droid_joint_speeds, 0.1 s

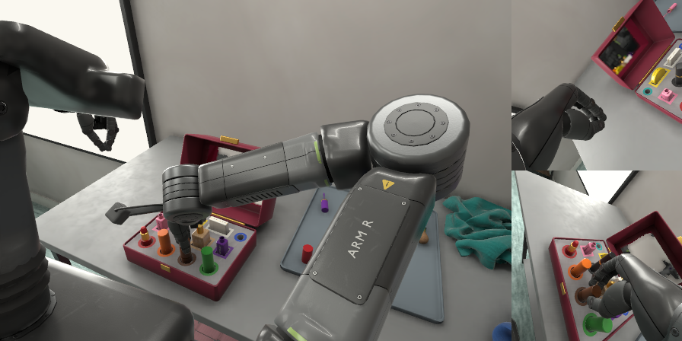R joints 135 21 -106 131 71 -57 83, 378 41 96, 1 1 -100, 79 62 1, 15, tips 14 31 124, 24 60 125, 6 61 125, -10 43 56, -22 42 51. L joints 120 71 -74 110 97 -82 15, 483 298 223, -1 0 -100, -89 45 0, 0, tips 15 -42 124, 23 -50 125, 6 -50 125, -10 -41 61, -22 -40 55. Torso joints 145. Base. Camera -7 -254 559, 80 29 -53, 34 -94 0

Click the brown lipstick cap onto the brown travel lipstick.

[-0.01, 0.00, -0.01, 0.01, -0.03, 0.00, 0.01, 0.99, 0.005, -0.055, 0.015, 0.004, 0.018, 0.007, 0.001, 0.025, 0.013, 0.000, 0.000, 0.000, 0.000, 0.000, 0.000, -0.06, -0.04, 0.02, 0.19, 0.04, 0.08, 0.06, 1.00, 0.000, 0.000, 0.000, 0.000, 0.000, 0.000, 0.000, 0.000, 0.000, 0.000, 0.000, 0.000, 0.000, 0.000, 0.000, 0.000, 0.000, 0.000, 0.00]
